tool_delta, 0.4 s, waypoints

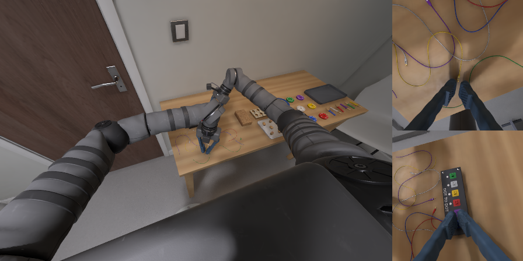R 66 573 537, -48 84 -25, -33 9 94, 1. L 49 592 314, -3 99 -10, 95 0 -32, 6. Camera 618, 0 80 60, 100 0 0

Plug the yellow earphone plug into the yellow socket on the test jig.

R499500501500500500499 L501499515500500500502
